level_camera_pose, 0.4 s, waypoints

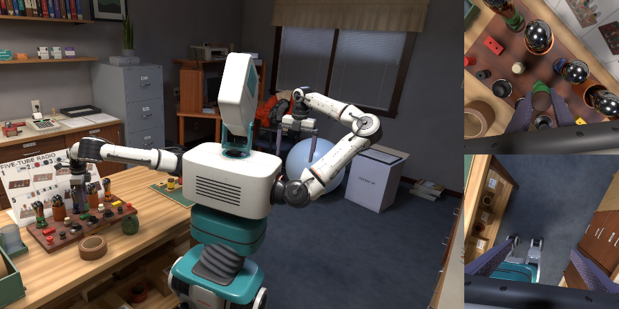R 288 478 1210, 0 100 0, 90 0 -43, 128. L -647 785 1237, 0 100 0, -20 0 98, 36. Base. Camera 884, 2 37 93, 100 -5 0
R572620553500600500590500457128 L338696559500600500480500598036 B500500500

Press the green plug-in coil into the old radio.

L338700559500600500480500598027
